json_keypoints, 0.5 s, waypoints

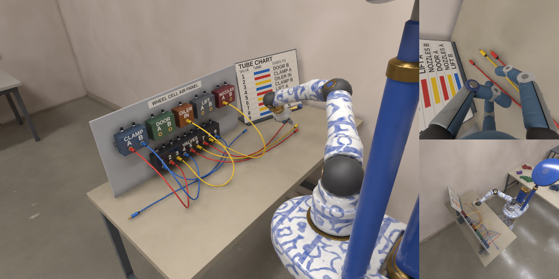R 537 -495 109, 7 -71 -71, -6 70 -71, 31, tips 0 28 102, 18 10 147, -18 11 146. Base. Camera -171 672 814, 65 -57 -51, -70 -71 -9
{"arm": {"points": [529.5, -410.7, 193.7, 538.9, -513.3, 127.1, 536.0, -477.6, 91.1], "thumb": [0.0, 28.0, 102.2], "index": [18.4, 10.4, 146.7], "middle": [-18.1, 10.6, 146.5]}, "base": [0.0, 0.0, 0.000]}

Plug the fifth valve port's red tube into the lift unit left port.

{"arm": {"points": [530.5, -448.6, 123.8, 534.0, -552.0, 57.9, 533.5, -516.5, 21.6], "index": [18.3, 10.4, 146.7], "middle": [-18.6, 10.6, 146.6]}, "base": [0.1, 0.0, 0.000]}
